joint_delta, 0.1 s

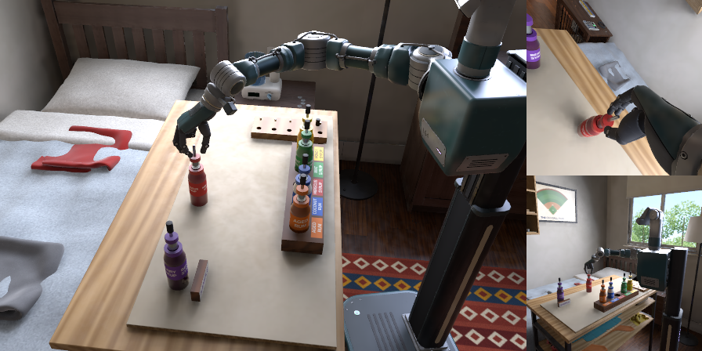R joints 81 45 -80 84 63 -61 34, 679 -180 201, 0 0 -100, 99 16 0, 25, tips 15 25 125, 24 61 126, 6 69 126, -10 41 66, -21 39 60. Torso joints 716. Base. Camera 630 845 934, -11 -77 -63, -99 13 2

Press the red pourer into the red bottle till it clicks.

R499500500501499501501491t501509498i499498499m500495499r500500499l500500499 B500500500
